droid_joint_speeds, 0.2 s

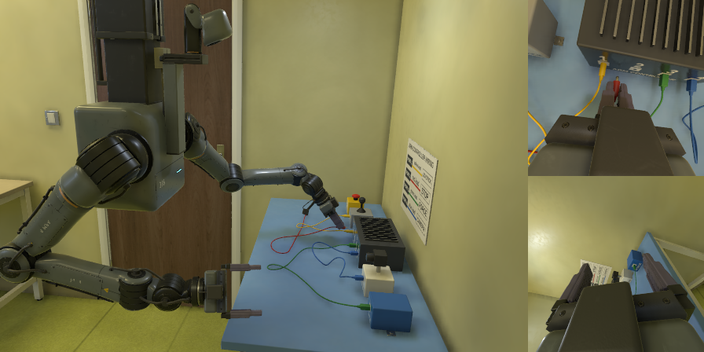R joints -50 0 -1 134 -8 8 61, 363 -197 201, 99 15 4, 10 -45 -89, 94. L joints 21 42 4 66 -53 -34 45, 610 556 82, 60 0 -80, 0 -100 0, 11. Torso joints 461. Base. Camera 476 -1043 720, -12 96 -27, 99 13 2

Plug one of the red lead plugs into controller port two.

[0.00, 0.01, 0.01, 0.00, 0.00, 0.00, 0.01, 0.00, -0.03, -0.05, -0.03, 0.04, 0.07, -0.02, 0.00, 1.00, 0.000, 0.000, 0.000, 0.00]
